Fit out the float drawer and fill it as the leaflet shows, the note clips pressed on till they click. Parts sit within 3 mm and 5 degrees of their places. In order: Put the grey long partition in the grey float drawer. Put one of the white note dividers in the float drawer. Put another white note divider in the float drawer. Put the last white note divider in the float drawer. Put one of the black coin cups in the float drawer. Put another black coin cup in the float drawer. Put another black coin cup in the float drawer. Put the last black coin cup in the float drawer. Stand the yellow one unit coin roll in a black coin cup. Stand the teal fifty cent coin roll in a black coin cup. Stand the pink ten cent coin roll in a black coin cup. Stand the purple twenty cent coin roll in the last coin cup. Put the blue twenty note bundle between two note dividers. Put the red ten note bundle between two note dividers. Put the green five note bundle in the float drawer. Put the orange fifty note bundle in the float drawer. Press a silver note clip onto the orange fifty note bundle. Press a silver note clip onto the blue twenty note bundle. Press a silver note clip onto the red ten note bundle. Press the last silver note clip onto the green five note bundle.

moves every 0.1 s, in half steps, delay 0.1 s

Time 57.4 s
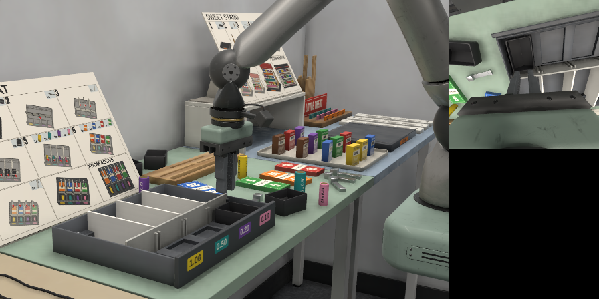C513 R503590538499600501442500419016e574475543

R465496602505524502500
R466498599504522503500
R466498601504522503500
R466500601504524503500
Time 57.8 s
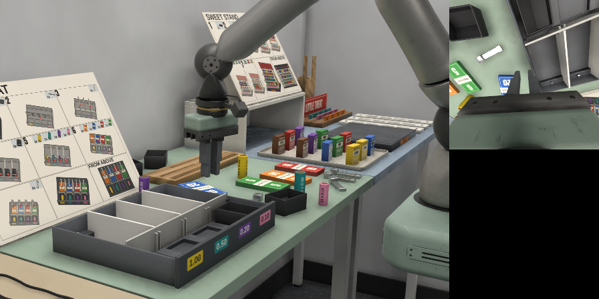C513 R494588563499600505426502433016e568478549

R464500600504524503500
R465500602505524502500
R466500601505524502506
R466500599504524505500
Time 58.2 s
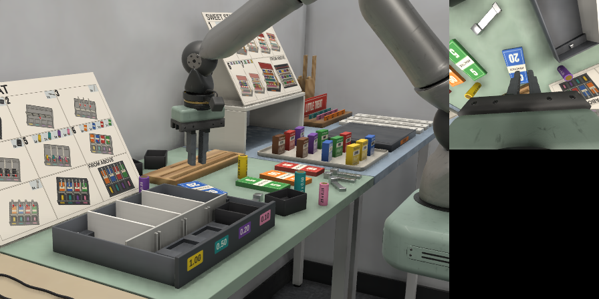C513 R486588586499600508415503448016e561483556

R466500601504524505500
R466500601504522503500
R466502599504522503500
R466502601505524502500
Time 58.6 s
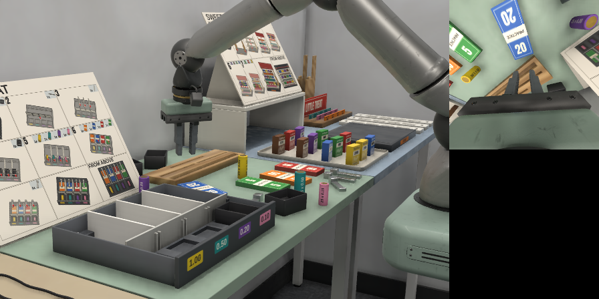C513 R478588609498599511407502464022e553492565

R466500599505524502500
R464504600504524503500
R466506601504524503500
R470510594504522505500
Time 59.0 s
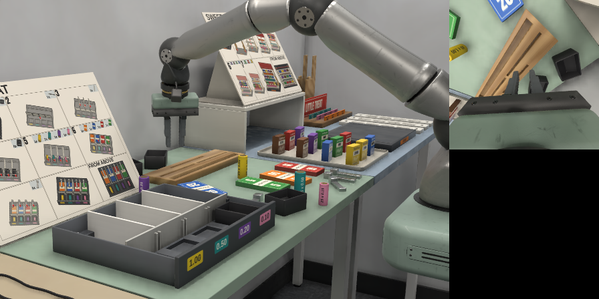C513 R470588631499599514402502482022e545506576

R471514583504518505500
R480518559504514503500
R487520533503510501500
R495510513
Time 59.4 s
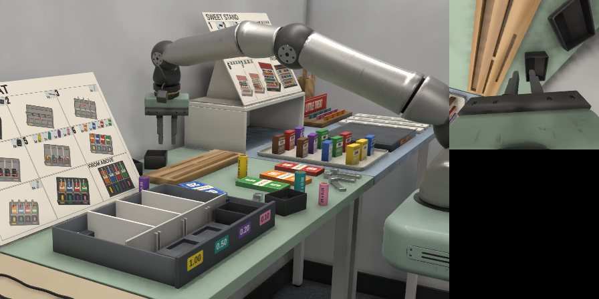C513 R465591649500599517400501497022e540524589

hold
R500498500
hold
R498504501
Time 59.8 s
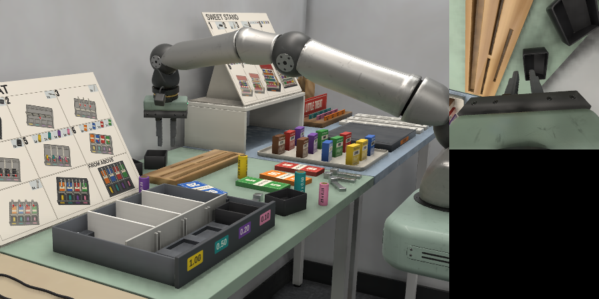C513 R464593650500598517400500499022e539527590

R500520500
R500536500
R497538499
R497534499
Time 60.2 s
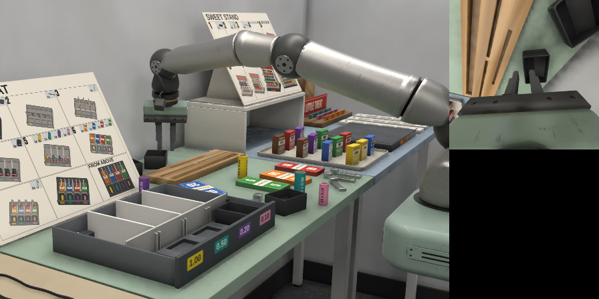C513 R464597651500598517400500499022e539528590

R499524498
R500512500
hold
hold
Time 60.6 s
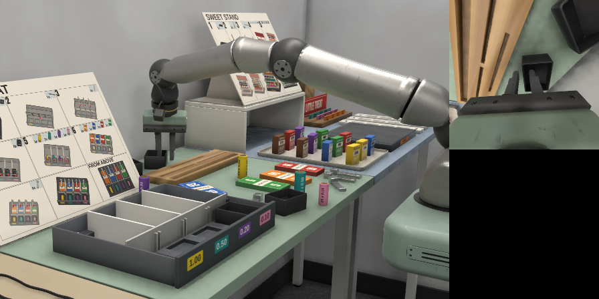C513 R464602650500598517400500499022e538530590

R500498500500500500478
hold
R500500500
hold
